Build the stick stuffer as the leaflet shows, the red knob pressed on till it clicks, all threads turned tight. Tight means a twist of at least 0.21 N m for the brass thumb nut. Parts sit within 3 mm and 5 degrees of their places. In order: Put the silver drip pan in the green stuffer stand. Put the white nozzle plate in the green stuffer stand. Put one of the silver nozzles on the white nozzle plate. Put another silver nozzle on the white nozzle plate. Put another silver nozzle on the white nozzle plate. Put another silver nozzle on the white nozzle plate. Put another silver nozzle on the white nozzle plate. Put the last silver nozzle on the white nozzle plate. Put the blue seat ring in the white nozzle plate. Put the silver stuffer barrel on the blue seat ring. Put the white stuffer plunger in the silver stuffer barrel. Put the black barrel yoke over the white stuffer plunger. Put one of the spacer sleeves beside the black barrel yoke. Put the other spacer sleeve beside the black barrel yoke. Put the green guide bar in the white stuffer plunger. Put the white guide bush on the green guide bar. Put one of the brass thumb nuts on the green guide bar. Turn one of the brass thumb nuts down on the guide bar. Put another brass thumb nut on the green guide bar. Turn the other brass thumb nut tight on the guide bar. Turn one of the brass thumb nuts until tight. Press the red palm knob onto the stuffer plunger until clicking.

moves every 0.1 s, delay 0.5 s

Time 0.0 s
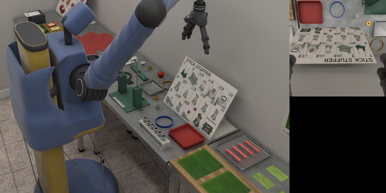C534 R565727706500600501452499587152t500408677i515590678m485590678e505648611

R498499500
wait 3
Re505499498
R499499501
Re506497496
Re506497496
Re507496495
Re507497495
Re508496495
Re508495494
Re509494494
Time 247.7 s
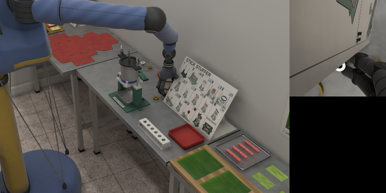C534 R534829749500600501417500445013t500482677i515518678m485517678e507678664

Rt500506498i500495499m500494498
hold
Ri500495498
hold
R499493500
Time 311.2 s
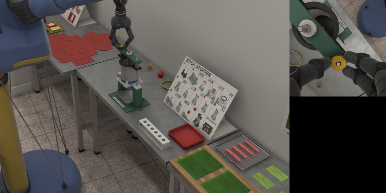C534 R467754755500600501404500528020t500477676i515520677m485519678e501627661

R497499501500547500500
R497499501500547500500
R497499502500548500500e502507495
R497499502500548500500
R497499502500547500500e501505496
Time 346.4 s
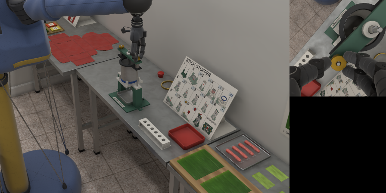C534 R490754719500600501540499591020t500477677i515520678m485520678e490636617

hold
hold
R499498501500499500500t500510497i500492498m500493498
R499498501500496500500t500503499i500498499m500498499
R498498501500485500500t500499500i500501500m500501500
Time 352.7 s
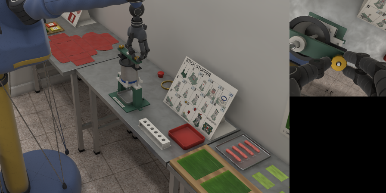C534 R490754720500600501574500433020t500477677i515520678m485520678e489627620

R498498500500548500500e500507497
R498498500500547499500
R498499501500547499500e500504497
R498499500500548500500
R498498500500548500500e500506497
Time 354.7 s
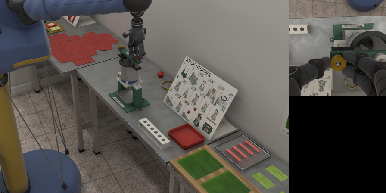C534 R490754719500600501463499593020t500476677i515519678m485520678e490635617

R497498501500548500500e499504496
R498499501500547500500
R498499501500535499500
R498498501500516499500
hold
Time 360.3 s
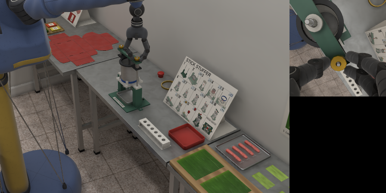C534 R490754720500600501600500496025t500475677i515523678m485523678e489626620

R499499500500501500500i500490496e499499499
R499499500500513500500e499500499
R499498500500527499500t500515494
R499498500500538499500
R499499500500545500500e500506496
R499498500500548500500
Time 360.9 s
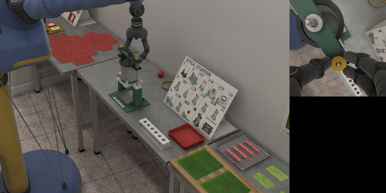C534 R490754720500600501600500496020t500477677i515520678m485521678e489626620

R499498500500548500500e500505497
R499498500500548500500
R499498500500548500500
R499499499500548499500e500506498
R498498499500548499500
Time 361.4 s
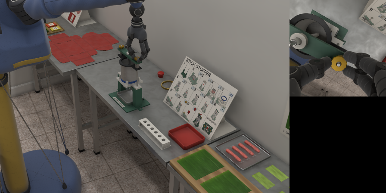C534 R490754720500600501579501439020t500477677i515520678m485521678e489627620

R498498500500548500500e500506498
R498498500500549500500
R498498500500549500500e500505497
R498498500500548500500
R497498500500548500500e500506498
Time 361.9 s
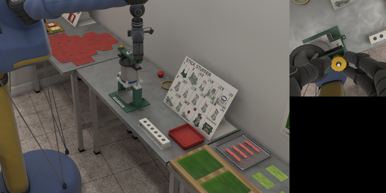C534 R490754720501600501502501400020t500477677i515520678m485521678e489629619

R497498500500548500500
R497498500500548500500e499504497
R497498500500548500500
R497498501500548500500
R497498501500548500500e500504497
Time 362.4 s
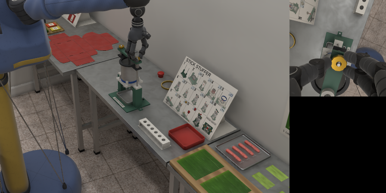C534 R491754720500600501423501436020t500477677i515520678m485521678e490631618

R497498501500548500500
R497498501500548500500
R498498501500548500500e500505497
R498498501500548500500
R498498502500548500500e500504497
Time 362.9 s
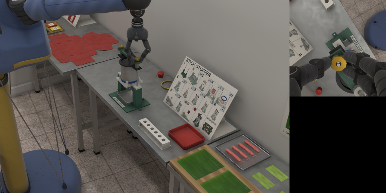C534 R491754719501600501402500521020t500477677i515520678m485521678e490633617

R498498502500548500500
R498498502500548500500e500506496
R498498502500548500500
R498498502500548500500e499503495
R498498501500548500500
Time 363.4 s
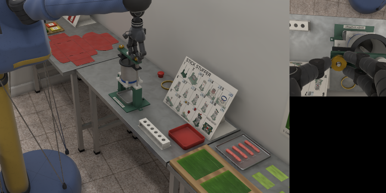C534 R490754719501600501455499589020t500477677i515520678m485521678e490634617

R499498501500549500500i500491497m500490496
R499498501500549500500e499504496
R499498501500547499500
R499498501500533499500
R499497501500514500500
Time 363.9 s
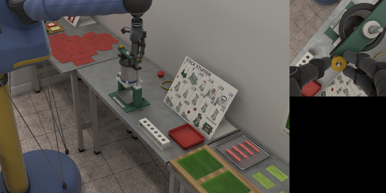C534 R490754719500600501541499591020t500477677i515520678m485521678e490636617

R499498501500503500500
hold
Rt500513495i500492498m500491497
R499497500500499500500t500506498i500496499m500496499
R499497500500498500500t500499500i500501500m500501500
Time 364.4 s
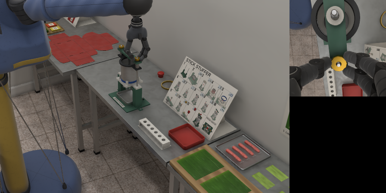C534 R490754720500600501592499538020t500477677i515520678m485521678e491638616

R499497500500489500500t500498500i500501500m500502500
R499497500500476500500t500497500i500503500m500503500e498497497
R499498500500465500500t500497500i500504500m500504500
R498498501500457500500t500495500i500506500m500506500
R498499501500454500500e499499498
R499499500500453500500
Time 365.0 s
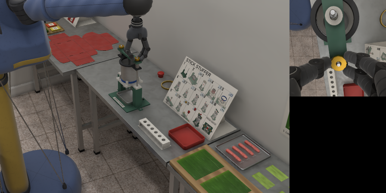C534 R490754720500600501592499539022t500476677i515521678m485521678e491638616

R499498500500452500500i500502500e498497498
R499498500500452500500
R499498501500453500500
R499499501500453500500e499498499
R499499501500453500500
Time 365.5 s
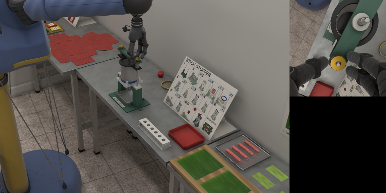C534 R490754719500600501549499587034t500470677i515527678m485527678e490636616

R499498501500452499500
R499499501500452499500e499499499
R498499501500453500500
R498498501500453500500e499498499
R499498501500453500500
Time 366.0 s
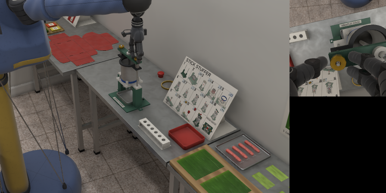C534 R490754719500600501462499593037t500469677i515529678m485529678e490635617

R499498501500452500500e499498500
R498499501500452500500
R498498501500453500500e499498499
R498499501500453500500
R499499501500453500500e499498499
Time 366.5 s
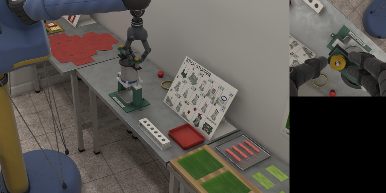C534 R490754720500600501404500529037t500469677i515529678m485529678e490633617

R498499501500453500500
R498498501500452499500e499499498
R498498500500452499500
R498498500500453500500e498497498
R498499500500453500500
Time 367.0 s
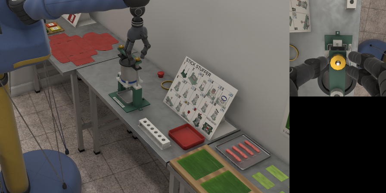C534 R490754720500600501418501443037t500469677i515529678m485529678e490631618

R499498501500453500500e498497498
R498498501500452500500
R498498501500452500500
R498499500500453500500e499499500
R498499500500453500500
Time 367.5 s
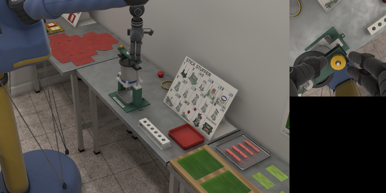C534 R490754720500600501493501400037t500469677i515529678m485529678e489629619

R498499500500453500500e498496499
R499499500500453500500
R499499500500463500500
R498499500500482500500
hold
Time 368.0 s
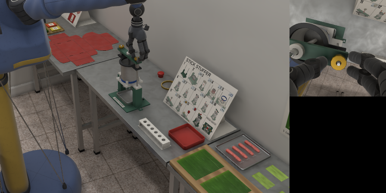C534 R490754720500600501574501433037t500469677i515529678m485529678e489627620

hold
hold
Rt500506499i500495500m500495500
hold
Rt500506500i500495500m500495500
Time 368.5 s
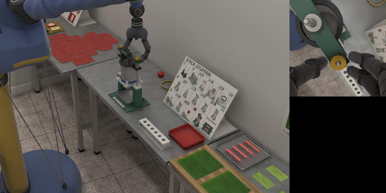C534 R490754720500600501600500495037t500469677i515529678m485529678e488626620

Rt500505500i500494500m500495500
Rt500499500i500495500m500495500
Rt500499500i500494500m500495500
Rt500502500i500499500m500499500
Rt500509498i500496499m500497499
Rt500514496i500493497m500494498
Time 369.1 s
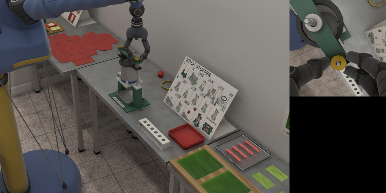C534 R490754720500600501600500495027t500474677i515525678m485524678e488626620

Rt500516494i500489496m500490496
R499499501499507500500
R499499501499521500500i500488496m500489496
R499499501500534500500e500503498
R500498501500542499500i500489496
R499498501500546499500
R499499501500548500500e500506496
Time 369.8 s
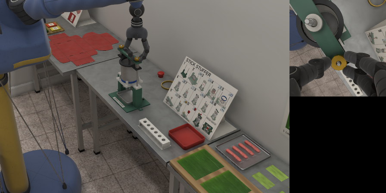C534 R490754720500600501600500495021t500477677i515521678m485520678e488626620

R499499501500548500500
R499498501500548499500
R499498500500548499500e500505496
R499498500500547500500
R499498501500547500500
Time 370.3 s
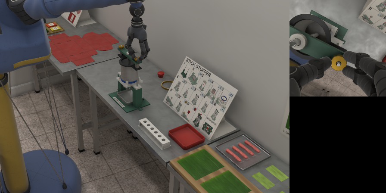C534 R490754720500600501578500437020t500477676i515520678m485520678e489627620

R499498500500548499500e500506498
R498498500500548499500
R498498501500547500500e500505499
R498498500500547500500
R498498500500548500500e499503498
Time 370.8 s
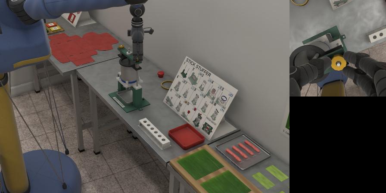C534 R490754720500600501499501400020t500477676i515520678m485520678e490629619

R498499501500548500500
R498498501499547500500
R498498501500547500500e500505497
R498499501500548500500
R498498501500548500500
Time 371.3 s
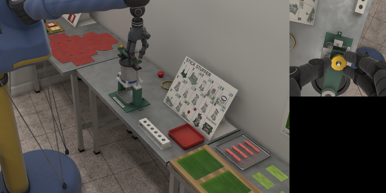C534 R490754720501600501421501438020t500477676i515520678m485520678e490631618

R498498501500548500500e500506498
R498499501500548500500
R498498501500547500500e499503497
R498498501500547500500
R498499501500548499500
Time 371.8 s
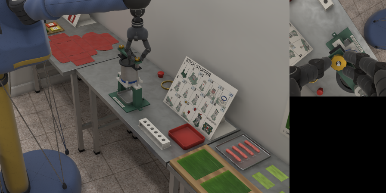C534 R490754720500600501403500523020t500477676i515520678m485520678e490633618

R498499502500548499500e500505496
R498498502500548500500
R498498502500548500500
R499499501500548500500e499504495
R499499501500548500500t500515495i500492497
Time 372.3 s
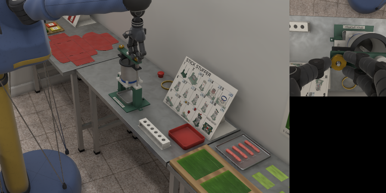C534 R490754719500600501457499590020t500477676i515520678m485520678e490634617

R499499501500548499500
R499499501500548499500e500506495
R500499500500541500500i500495498m500487496
R500499499500523500500
R500499499
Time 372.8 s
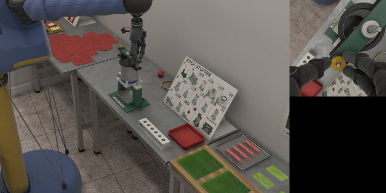C534 R490754719500600501543499590020t500477676i515518678m485521678e491636617

hold
R500499499500501499500
hold
hold
Rt500509497i500497499m500491497
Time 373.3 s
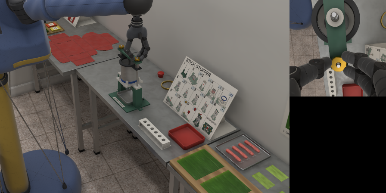C534 R490754720500600500592500539019t500477676i515516677m485522678e491638617

Rt500501500i500499500m500498500
Rt500499500i500501500m500501500
Rt500498500i500503500m500503500
Rt500497500i500504500m500504500
R498500500500500500500t500495500i500508500m500506500
R498499500t500494499i500510500
Rt500497499
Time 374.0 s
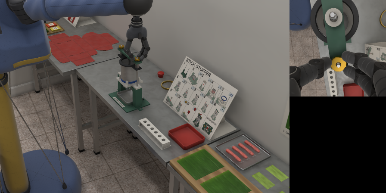C534 R490754720500600501593499538020t500477677i515517677m485522679e491638617

Rt500499500i500504501
hold
R499499501500495500500
R499498501500483500500i500499500e498497497
R498498501500470500500
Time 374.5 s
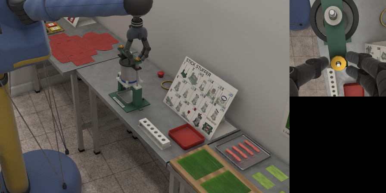C534 R490754719500600501593500537034t500470677i515525677m485528679e491638616

R498497500500460500500
R499498500500455500500e499501498
R499499500500453500500
R499499500500453500500e498497499
R499499500500454500500
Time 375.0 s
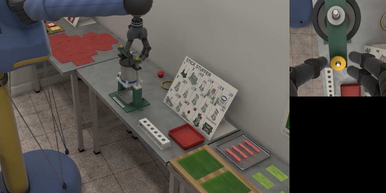C534 R490754720500600501588499548037t500469677i515530678m485529679e491637617

R499498501500454500500
R499498501500453500500e499498499
R499499501500453500500
R499498501500453500500
R498499500499453500500e500500499
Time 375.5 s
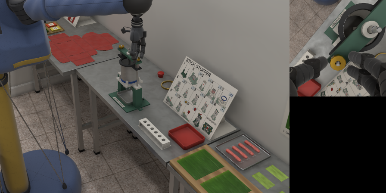C534 R490754719500600501525499597037t500469677i515529678m485529679e490636617

R499499501500453500500e499496500
R499498501500454500500
R498498501500454500500
R498498501500453500500e499499500
R499499501500453500500
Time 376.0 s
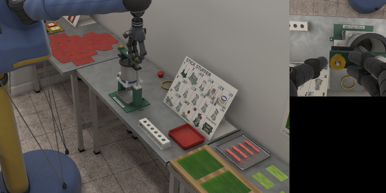C534 R490754720500600501441499581037t500469677i515529678m485529679e490635617

R499498501500453500500e499498500
R498499501500453500500
R498499501500453500500e499497499
R498500501500453500500
R498500501500453500500e499499499
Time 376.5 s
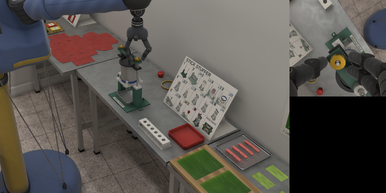C534 R490754720500600501400500505037t500469677i515529678m485529679e490633618

R497500501500466500500
R498499501500485500500
hold
hold
Rt500502500i500498500m500497500
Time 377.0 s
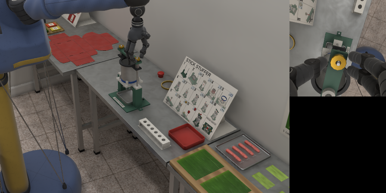C534 R490754720500600501433501426037t500469677i515529678m485529679e490630619

Rt500505500i500495500m500494500
Rt500505500i500495500m500494500
Rt500505500i500495500m500494500
Rt500505500i500495500m500494500
Rt500502500i500495500m500494500
Rt500500499i500499500m500493500
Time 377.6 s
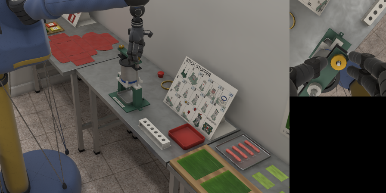C534 R490755720500600501459501409036t500470677i515529678m485529679e490630620

Rt500508497i500494497m500494497
Rt500520493i500486495m500487494
Rt500523491i500484494m500485493
hold
R498498500t500523491i500483494m500483493
